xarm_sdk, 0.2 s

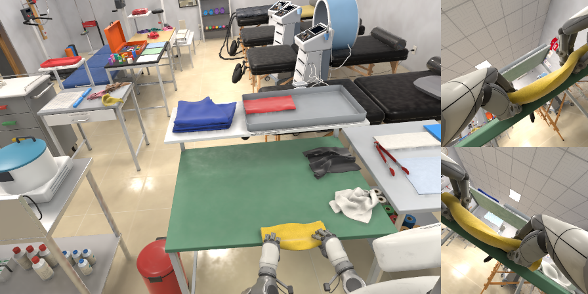R 590 -34 16, 85 16 -51, 50 10 86, 4, tips 17 38 134, 26 58 137, 8 60 136, -12 56 133. L 597 135 14, 82 -25 -51, -49 15 -86, 6, tips 16 -37 134, 26 -59 136, 7 -60 137, -12 -57 133. Base. Camera -134 304 1028, 82 1 -57, -6 -99 -10
right.set_servo_cartesian([590.4, -34.4, 15.6, 120.6, 0.0, 100.9])
right.set_gripper_position(32)
right.move_thumb(16.5, 38.5, 134.3)
right.move_index(26.1, 57.7, 136.7)
right.move_middle(7.9, 59.5, 136.5)
right.move_ring(-11.6, 56.3, 133.3)
left.set_servo_cartesian([596.9, 134.5, 14.5, -120.8, -0.1, -107.0])
left.set_gripper_position(49)
left.move_thumb(16.4, -37.4, 134.5)
left.move_index(26.0, -58.8, 136.3)
left.move_middle(6.8, -60.4, 136.8)
left.move_ring(-11.6, -56.9, 132.8)
base.move(0.0, 0.0, 0.0)

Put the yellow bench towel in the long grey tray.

right.set_servo_cartesian([589.7, -34.4, 12.0, 121.1, 0.1, 100.9])
right.set_gripper_position(0)
right.move_thumb(21.1, 75.4, 116.4)
right.move_index(19.2, 33.1, 125.0)
right.move_middle(6.0, 46.0, 129.6)
right.move_ring(-11.2, 46.2, 128.4)
left.set_servo_cartesian([597.4, 136.1, 12.0, -121.2, -0.3, -106.8])
left.set_gripper_position(0)
left.move_thumb(21.1, -75.0, 115.9)
left.move_index(20.0, -34.9, 125.3)
left.move_middle(5.6, -45.1, 129.1)
left.move_ring(-11.3, -48.5, 129.2)
